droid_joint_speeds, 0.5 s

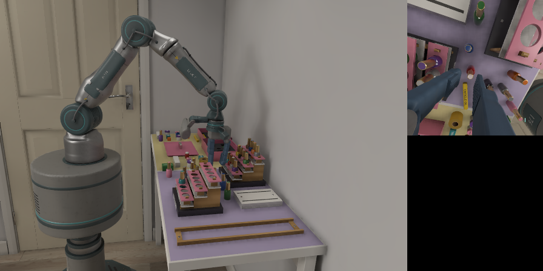R joints 39 31 104 -1 47 -106, 437 -338 871, -4 1 -100, -92 38 4, 30. Torso joints 100. Base. Camera -228 -1253 1305, 54 80 -28, 83 -55 3

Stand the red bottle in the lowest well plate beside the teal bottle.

[0.00, 0.10, 0.00, 0.00, -0.10, -0.01, 0.67, 0.000, 0.000, 0.000, 0.000]
